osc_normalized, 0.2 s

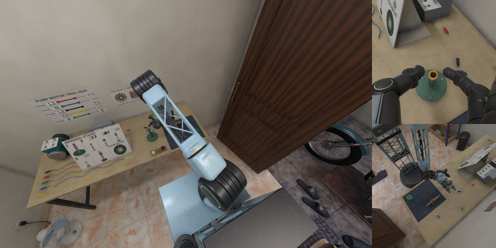R 789 190 161, 38 65 -66, 87 -49 2, 34, tips 0 -30 176, 30 123 159, 0 28 178, -30 125 157. Base. Camera 10 172 1092, 57 -26 -78, -42 -91 0

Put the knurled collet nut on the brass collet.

[-0.111, -0.035, 0.069, -0.123, 0.079, -0.002, 0.37, 0.000, -0.014, 0.000, 0.000, 0.000, 0.000, 0.000, 0.013, 0.000, 0.000, -0.006, 0.001, 0.000, 0.000, 0.000]
